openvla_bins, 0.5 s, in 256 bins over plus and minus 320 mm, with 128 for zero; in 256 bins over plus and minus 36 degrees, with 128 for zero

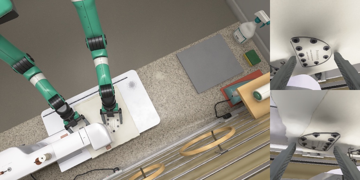R -275 241 1059, 43 75 51, 83 -55 11, 80. L -122 180 1071, 4 72 70, 100 -7 1, 80. Base. Camera 1944, 0 -21 -98

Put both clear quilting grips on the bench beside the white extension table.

128 129 129 128 128 128 255 128 129 129 128 128 128 255 128 128 128
